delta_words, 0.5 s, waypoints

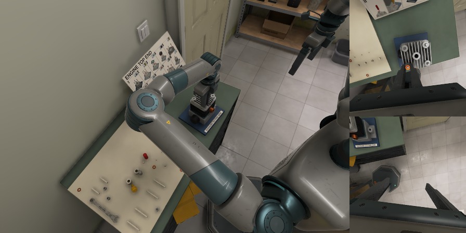R 525 661 648, 0 100 0, 79 0 62, 128. L 96 796 552, 0 100 0, 65 0 76, 16. Base. Camera 988, -6 86 52, 100 6 0

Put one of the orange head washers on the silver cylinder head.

R right 0 L down 6 away 1 close 16 B500500500
